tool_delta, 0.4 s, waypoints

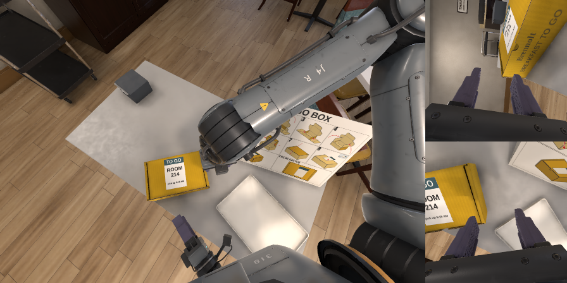R 16 514 118, 0 100 0, 98 0 21, 60. L -104 566 -53, -62 13 78, 3 99 -13, 50. Base. Head -20 69. Camera 1485, 0 93 36, 100 0 0

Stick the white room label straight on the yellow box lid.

done
